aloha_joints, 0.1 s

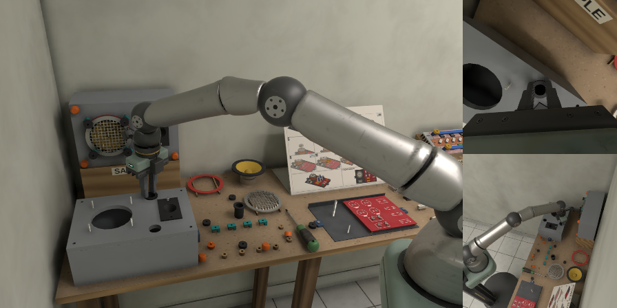R joints 10 66 3 47 -4 64 9, 750 -113 136, 6 -2 -100, -28 -96 0, 20. Torso joints 566. Base. Camera 296 597 670, 26 -85 -45, -95 -31 4
[0.179, 1.144, 0.060, 0.819, -0.067, 1.121, 0.160, 0.18, 0.566, 0.000, 0.000, 0.000]

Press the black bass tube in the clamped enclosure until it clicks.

[0.181, 1.122, 0.060, 0.838, -0.064, 1.127, 0.158, 0.18, 0.565, 0.000, 0.000, 0.000]
